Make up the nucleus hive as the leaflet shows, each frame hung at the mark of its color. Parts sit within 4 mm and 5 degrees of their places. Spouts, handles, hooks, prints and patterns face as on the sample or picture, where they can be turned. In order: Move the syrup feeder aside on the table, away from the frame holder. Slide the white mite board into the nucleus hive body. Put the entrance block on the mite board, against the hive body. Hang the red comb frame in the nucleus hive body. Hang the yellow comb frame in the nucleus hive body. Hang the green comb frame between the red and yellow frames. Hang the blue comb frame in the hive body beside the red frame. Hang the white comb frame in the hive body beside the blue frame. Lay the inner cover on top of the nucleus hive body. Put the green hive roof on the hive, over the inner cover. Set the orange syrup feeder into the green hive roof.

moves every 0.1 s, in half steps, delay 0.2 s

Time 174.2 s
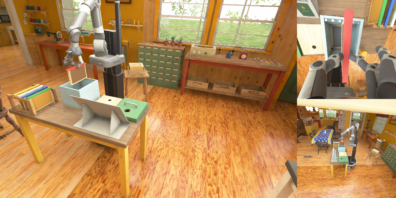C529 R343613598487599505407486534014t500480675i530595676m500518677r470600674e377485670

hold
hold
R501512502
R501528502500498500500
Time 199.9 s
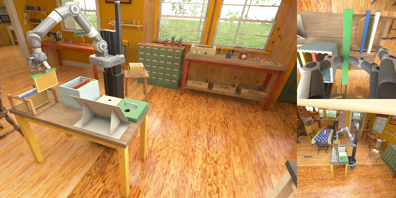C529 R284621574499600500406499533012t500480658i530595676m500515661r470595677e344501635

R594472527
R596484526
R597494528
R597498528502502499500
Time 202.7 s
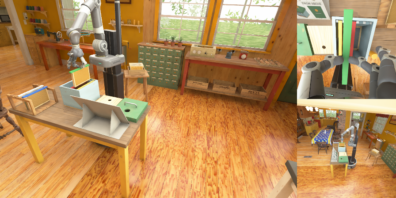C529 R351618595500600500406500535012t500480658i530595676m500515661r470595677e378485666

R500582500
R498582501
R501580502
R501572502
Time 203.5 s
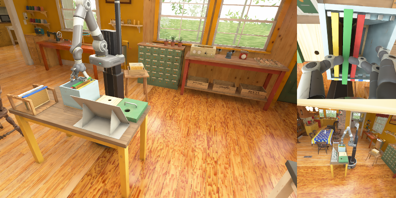C529 R351651595501600500406501535012t500480658i530595676m500515661r470595677e364493637

R500516500
R500510500
R500504500
hold
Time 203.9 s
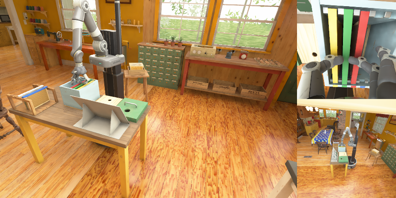C529 R351657595500600500406500535012t500480658i530595676m500515661r470595677e362496632

hold
hold
R500500500
hold
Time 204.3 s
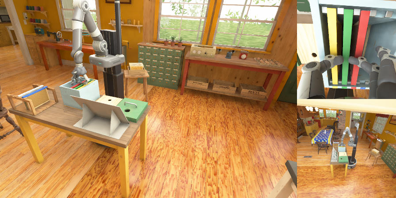C529 R351657595500600500406500535012t500480658i530595676m500515661r470595677e361496631

hold
hold
R500502500t500507496m500489494
Rt500502499m500496498
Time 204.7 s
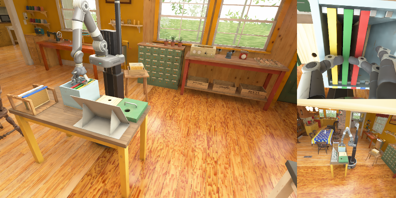C529 R351657595500600500406500535012t500480658i530595676m500515661r470595677e361496631

Rt500499500m500501500
Rt500498500m500502500
Rt500496500m500504500
Rt500495500m500505500
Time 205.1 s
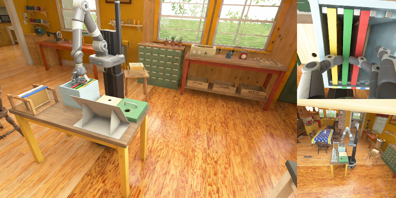C529 R351657595500600500406500535012t500480658i530595676m500515660r470595677e361496631

Rt500493500i500514492m500508500r500515492
Ri500517491m500508500r500520488
Rt500495501i500520488m500507501r500521487
Rt500496501i500516489r500516489
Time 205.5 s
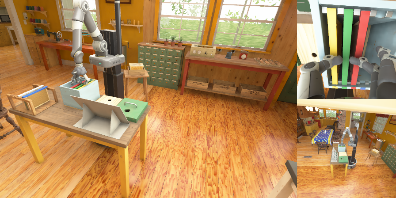C529 R351657595500600499406500535019t500477657i530597675m500519660r470597675e361497631

R500498500i500512490r500511491
R500486500i500508493r500507494
R496468500t500500501r500504497
R483452493t500503500i500504497m500498500r500505496
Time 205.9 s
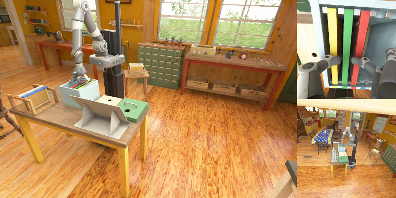C529 R351657595500600499406501535028t500473657i530619662m500524660r470619662e361496631

R466444481m500497500r500502498
R444446463t500503500r500501499
R425452453e477500512
R416458448
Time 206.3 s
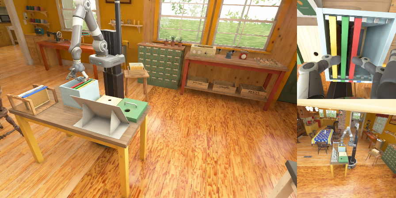C529 R347647593500600499406500535027t500474658i530625656m500524660r470625657e364492640

R412464450
R411470451501498502500
R407478453
R402490460
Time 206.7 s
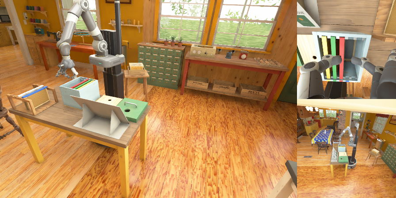C529 R329638582501600500406501535024t500475658i530625657m500523660r470625657e358493640

R400500465
R399510472
R397518478
R398528484498498501500
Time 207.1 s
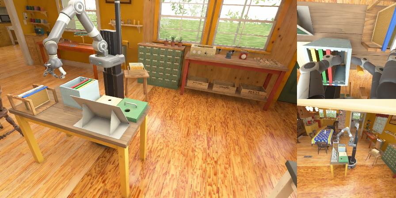C529 R308635573500600500406500534024t500475658i530625657m500523660r470625657e348499634

R399534490
R401538494
R402540496e435556486
R404544496
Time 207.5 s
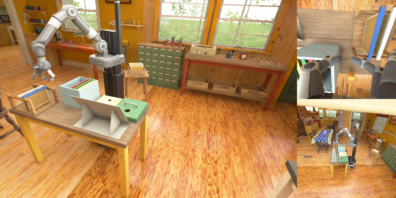C529 R285641570501600500406501533024t500475658i530625657m500523660r470625657e335509628

R408544499
R422538501
R437532500
R458524501
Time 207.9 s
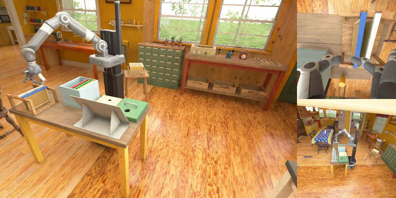C529 R263650569501600500406501533024t500475658i530625657m500523660r470625657e321523624

R475516499
R488508499
R494506501
hold
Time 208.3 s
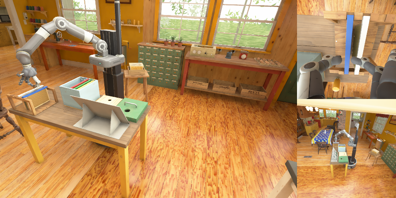C529 R253656570501600500406501533024t500475658i530625657m500523660r470625657e315531623

hold
hold
hold
hold
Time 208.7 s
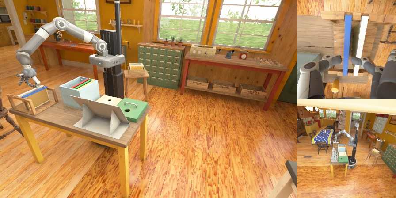C529 R252657570500600500406500533024t500475658i530625657m500523660r470625657e314531623

R500514500
R498528501502500499500
R499538503
R499540503
R499532503
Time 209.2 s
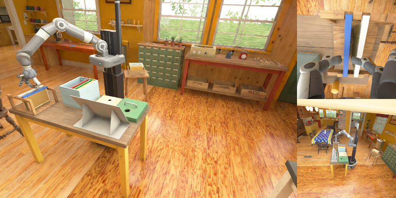C529 R252659570500600500406500533024t500475658i530625657m500523660r470625657e313533622

R500520500t500503500m500496500
R500512500m500495500
R500508500t500504500m500495500
R500504500t500504500m500495500
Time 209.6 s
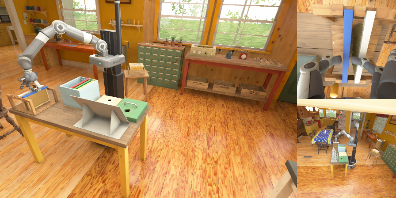C529 R252667570500600500406500533023t500476658i530625657m500522660r470625657e312537621

Rt500504500
Rt500504500
Rt500500499m500498499r500499501
Rt500502497i500497502m500493496r500496504
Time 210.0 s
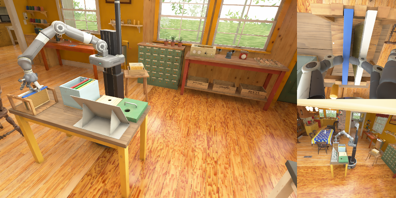C529 R252668570500600500406500533013t500480658i530625657m500516660r470625657e311538621

Rt500505496i500493506m500489494r500493506
Ri500493506m500489494r500493506
Rt500507496i500492506m500488494r500492506
Rt500508496i500492506r500492506
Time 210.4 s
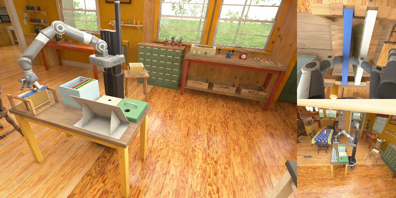C529 R252668570500600500406500533012t500480658i530621660m500515660r470620661e311538621

Ri500492506m500487493r500492506
Rt500509496i500492505m500486493r500492505
Rt500509495i500492505r500492505
R500496500i500492505r500494504
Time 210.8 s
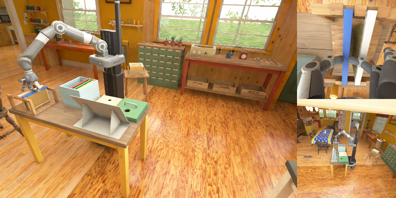C529 R252668570500600500406500533012t500480658i530612668m500515660r470611668e311538621

R500484500i500492504m500486492r500493504
R500466500
R500442500i500496502r500498501
R500422500i500495502r500498501
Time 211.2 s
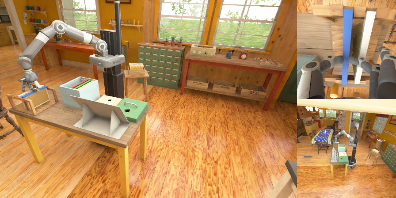C529 R252665570500600500406500533012t500480658i530601674m500515661r470602673e312537621

R500410500
R501404502
R500402500e520458521
R507406501e521460523
